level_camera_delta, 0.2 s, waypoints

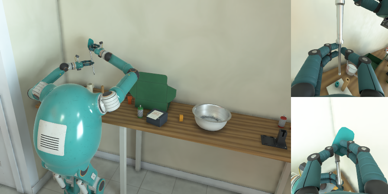R -417 584 2049, -68 -14 72, 72 5 69, 4, tips 0 -12 146, 12 9 147, -12 9 147. L -424 720 2033, 80 2 60, 60 -17 -79, 3, tips 0 11 145, 12 -10 146, -12 -9 146. Base. Camera 1027, 2 45 89, 100 -3 0

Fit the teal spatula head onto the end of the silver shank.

R502500499500500500544t500477500i500525500m500530499 L501500500500500500497t500489495i500509496m500507497 B500500500
